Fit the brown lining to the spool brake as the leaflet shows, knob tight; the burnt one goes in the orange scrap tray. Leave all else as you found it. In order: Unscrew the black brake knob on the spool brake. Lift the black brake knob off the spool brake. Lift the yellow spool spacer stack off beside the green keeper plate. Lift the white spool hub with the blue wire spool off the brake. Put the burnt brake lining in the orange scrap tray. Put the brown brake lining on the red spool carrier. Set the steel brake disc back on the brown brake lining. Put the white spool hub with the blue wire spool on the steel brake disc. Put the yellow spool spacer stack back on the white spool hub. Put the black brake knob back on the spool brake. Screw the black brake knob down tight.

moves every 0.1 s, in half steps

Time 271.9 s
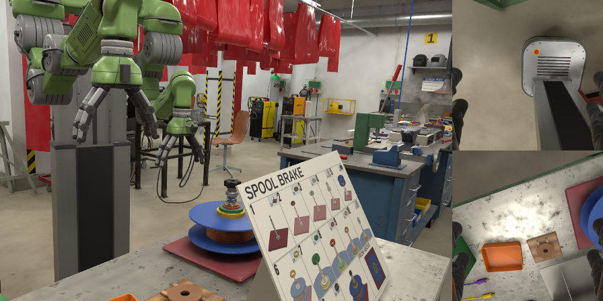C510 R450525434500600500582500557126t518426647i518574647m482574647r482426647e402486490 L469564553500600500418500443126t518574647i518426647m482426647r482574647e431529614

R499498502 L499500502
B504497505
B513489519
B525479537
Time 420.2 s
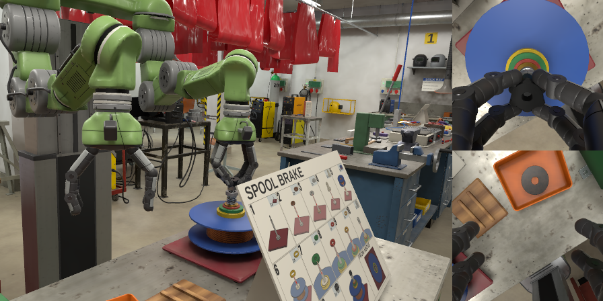C510 R458549396503600491404500473096t518444646i518556647m482556647r482444646e408507458 L510553460500600500403500474009t520511645i518487646m482487645r482512645e468496526

L498498504500546500500t499505500i500497500m500496500r500504500
Lt499513501i500488500m500488501r500513501
L498498504500494500500t499517502i500485501m500485502r500517502
L500498503499466498500t499517502i500483501m500483502r500518502
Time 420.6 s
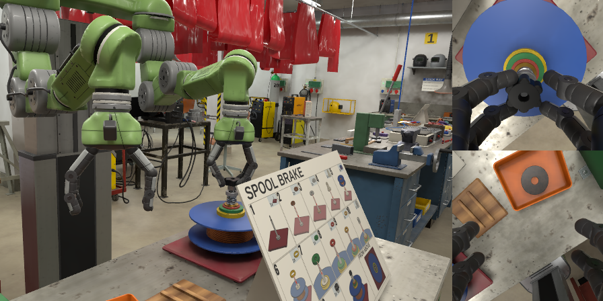C510 R458549396503600491404500473096t518444646i518556647m482556647r482444646e408507458 L509553459500600500401500489029t519526646i518481645m482480645r482524646e468496526

L505498504500442497500t499506501i500484502m500484502r500508501
L504500505500420500500t500499500m500491501r500500501
L502498503498402501500t500496500i500501500m500501500r500497500
L500500503498390501500i500505500m500505500r500497500
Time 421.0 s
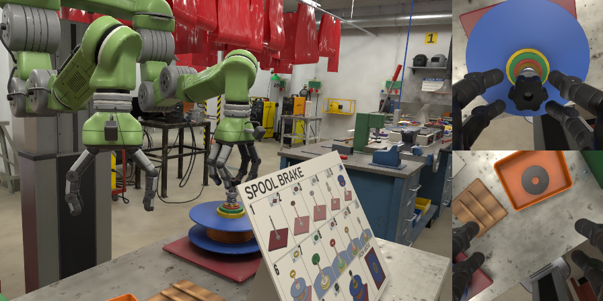C510 R459549396503600491404500473096t518444647i518556647m482556647r482444646e408507458 L510553460500600499427500432042t518527646i518469646m482470647r482527647e468499525

L497498502500388500500i500506500
L497498502500388500500m500503500
L497498502500388500500
L500498503500388500500
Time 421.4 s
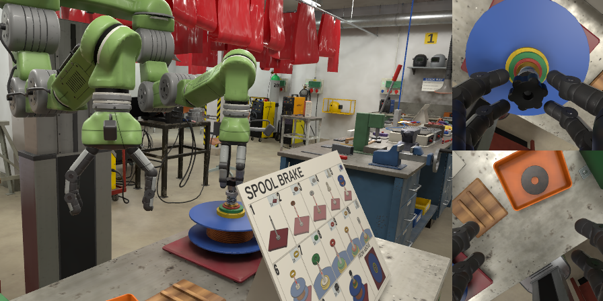C510 R458549396503600491404500473096t518444646i518556647m482556647r482444646e408507458 L509553460500600500501500400037t518526646i518474646m482473647r482526647e469504525

L500498503500388500500
L500500503500388500500
L500500503500388500500
L500498503500388500500
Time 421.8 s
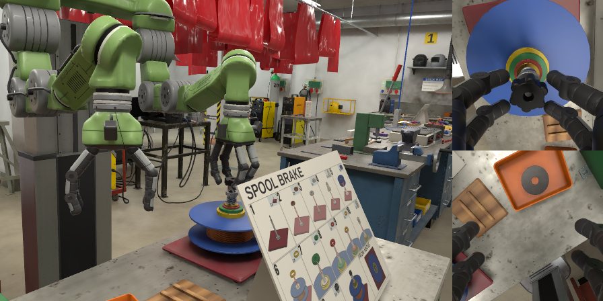C510 R458549396503600491404500473096t518444646i518556647m482556647r482444646e408507458 L510553460500600500575500434036t518526646i518474646m482474647r482526647e469509524

L500498503500388500500
L500498503500388500500
L500500503500388500500
L500500503500388500500e504506495
